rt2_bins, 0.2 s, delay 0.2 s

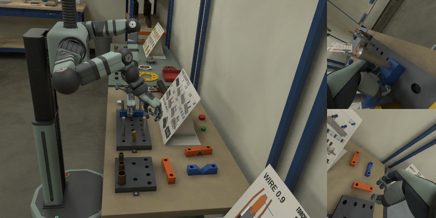R 411 -435 250, 0 1 -100, 90 -43 0, 24, tips 12 21 105, 20 57 105, 5 57 106, -8 34 56. L 348 -33 42, 5 5 -100, 2 100 5, 24, tips 13 -21 104, 20 -57 105, 6 -58 105, -8 -36 47. Base. Camera 252 -1412 808, 18 87 -46, 98 -16 8

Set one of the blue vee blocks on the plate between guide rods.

0 128 128 128 128 128 128 179 128 128 128 128 128 128 128 128 128 128 128 128 128 128 128 128 128 128 162 128 130 128 128 126 128 128 126 128 128 128 128 128 128 128
